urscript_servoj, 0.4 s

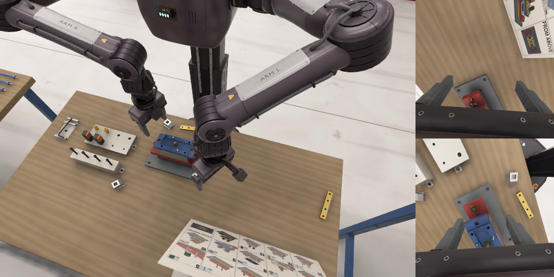R joints 99 19 -112 118 -70 0 116, 350 -39 176, 0 0 -100, -94 34 0, 72. L joints 109 41 -127 107 -62 6 33, 458 204 172, 0 0 -100, 86 -50 0, 108. Torso joints 871. Base. Camera 709 286 857, -46 -18 -87, -31 95 -3
servoj([1.7347, 0.3366, -1.9484, 2.0514, -1.2149, -0.0087, 2.0280]) # right
rq_move(88) # right
servoj([1.8995, 0.7083, -2.2232, 1.8637, -1.0880, 0.1109, 0.5729]) # left
rq_move(5) # left
set_torso([0.871])
set_base([0.000, 0.000, 0.0000])

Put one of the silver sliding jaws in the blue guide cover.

servoj([1.6796, 0.3491, -1.9894, 2.1732, -1.1974, -0.1241, 2.1321]) # right
rq_move(144) # right
servoj([1.9371, 0.9474, -2.2323, 1.9035, -1.1643, 0.0811, 0.4412]) # left
set_torso([0.870])
set_base([0.000, 0.000, -0.0015])
